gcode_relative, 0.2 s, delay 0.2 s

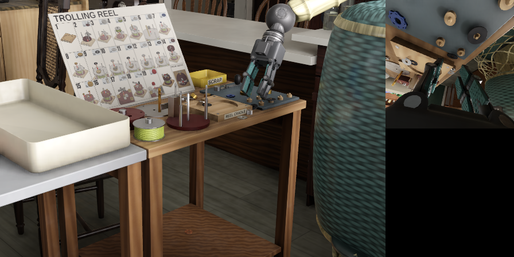R 522 -183 59, -6 59 -81, -99 -10 0, 40. Camera -363 1101 473, 62 -71 -33, -75 -66 1

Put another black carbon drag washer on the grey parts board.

G91 G1 X0.7 Y1.7 Z-1.7 A0.7 B0.0 C-2.4 S40.0
